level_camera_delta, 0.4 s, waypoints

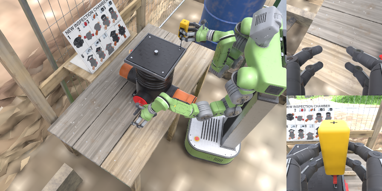R 237 892 1043, -82 25 52, 54 -1 84, 34, tips 18 -24 146, 18 26 146, -18 26 146, -18 -25 146. L -37 1195 623, -57 82 2, 17 10 98, 45, tips 19 30 147, 18 -31 146, -18 -31 147, -18 31 147. Base. Camera 1474, 0 83 55, 100 0 0

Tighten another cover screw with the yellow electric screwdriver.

R500501500500499500486t499540480i500445460m500446461r500551469 L500500500500501500501t500499500i500500501m500499500r500500500 B500500500
